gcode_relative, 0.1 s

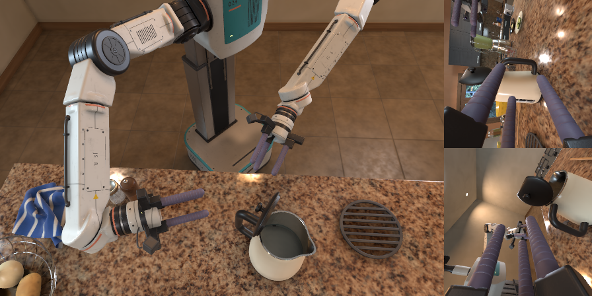R 601 -576 293, 42 90 -6, 84 -42 -35, 44. L 587 -359 169, 34 -90 -28, -50 8 -86, 66. Camera 840 -680 896, -44 32 -84, 65 76 -5

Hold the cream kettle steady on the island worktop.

T1 G91 G1 X4.5 Y3.2 Z-1.7 A1.9 B-2.0 C1.0 S44.3
T2 G91 G1 X3.0 Y-9.0 Z-4.9 A-2.0 B-0.1 C1.2 S65.7
